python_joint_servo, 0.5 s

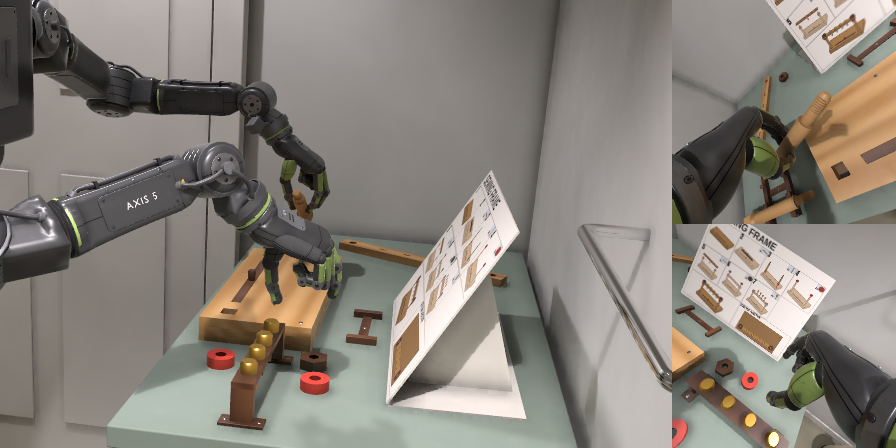R joints 46 27 -49 94 36 -62 39, 575 -66 158, 6 24 -97, 97 23 12, 39, tips 15 10 125, 15 84 125, 6 43 75, -10 40 66, -21 39 59. L joints 8 66 -7 91 59 -58 5, 473 506 137, -3 7 -100, -100 -2 3, 17, tips 15 -32 123, 24 -63 125, 7 -65 125, -10 -43 56, -22 -42 51. Torso joints 461. Base. Camera 736 -1162 547, -11 96 -25, 99 13 7
right.servo_j([0.797, 0.473, -0.857, 1.635, 0.626, -1.088, 0.677])
right.gripper.move(0.039)
right.move_thumb(0.015, 0.010, 0.125)
right.move_index(0.015, 0.084, 0.125)
right.move_middle(0.006, 0.043, 0.075)
right.move_ring(-0.010, 0.040, 0.066)
right.move_little(-0.021, 0.039, 0.059)
left.servo_j([0.147, 1.146, -0.114, 1.597, 1.029, -1.017, 0.094])
left.gripper.move(0.017)
left.move_thumb(0.015, -0.032, 0.123)
left.move_index(0.024, -0.063, 0.125)
left.move_middle(0.007, -0.065, 0.125)
left.move_ring(-0.010, -0.043, 0.056)
left.move_little(-0.022, -0.042, 0.051)
torso.move(0.461)
base.move(0.000, 0.000, 0.000)

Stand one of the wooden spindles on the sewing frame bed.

right.servo_j([0.806, 0.371, -0.856, 1.389, 0.737, -0.995, 0.657])
right.move_thumb(0.015, 0.009, 0.125)
right.move_index(0.016, 0.084, 0.126)
right.move_little(-0.021, 0.039, 0.060)
left.servo_j([0.153, 1.100, -0.062, 1.808, 1.173, -1.150, 0.349])
left.gripper.move(0.002)
left.move_thumb(0.018, -0.052, 0.115)
left.move_index(0.022, -0.052, 0.121)
left.move_middle(0.006, -0.053, 0.120)
left.move_ring(-0.011, -0.043, 0.056)
left.move_little(-0.021, -0.041, 0.052)
